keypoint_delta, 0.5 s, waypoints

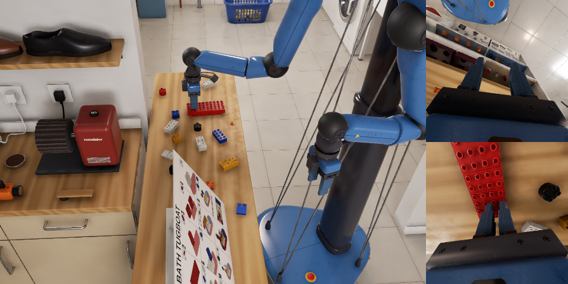R -82 984 1342, 0 100 0, 13 0 -99, 13. L 311 877 794, 0 100 0, 33 0 -94, 49. Base. Camera 1034, 0 67 75, 100 0 0

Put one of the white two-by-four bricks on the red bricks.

R553492688475501533524501470 L501500499501500501501500501 B500500500
